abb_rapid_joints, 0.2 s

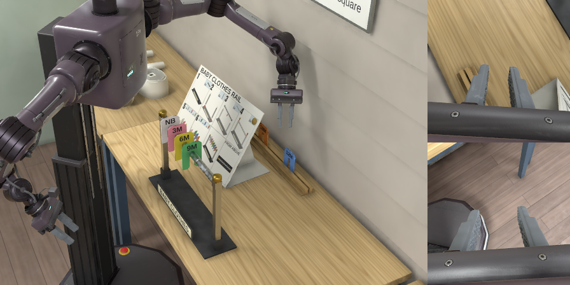R joints -15 87 -112 112 74 2 -126, 71 -374 177, 62 17 -77, 26 -97 0, 46. L joints 83 57 -103 77 -48 29 -141, 565 272 276, 15 -56 -82, -97 -23 -1, 24. Torso joints 860. Base. Camera 899 -1525 1430, -26 78 -56, 95 32 0
T_ROB_R: MoveAbsJ [-14.9,86.5,-111.6,112.2,73.5,1.6,-125.8], vmax, fine, tool0;
T_ROB_R: g_MoveTo 46.0;
T_ROB_L: MoveAbsJ [82.7,57.5,-103.3,76.5,-48.2,29.2,-141.3], vmax, fine, tool0;
T_ROB_L: g_MoveTo 24.2;
Set_torso [860.3];
Set_base [0.0,0.0,0.0];

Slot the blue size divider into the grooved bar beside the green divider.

T_ROB_L: MoveAbsJ [76.2,60.0,-101.1,74.2,-40.6,27.2,-136.6], vmax, fine, tool0;
